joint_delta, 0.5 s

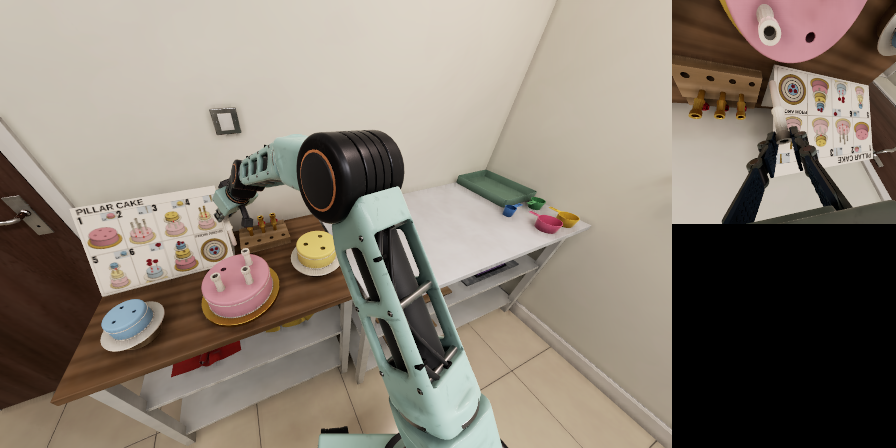R joints -29 36 12 80 17 21 -32, 611 500 235, 44 58 -69, -80 60 0, 23. Torso joints 279. Base. Camera 7 135 650, 80 0 -60, 0 -100 0

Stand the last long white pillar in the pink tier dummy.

R671495716549535580251489 B500500500
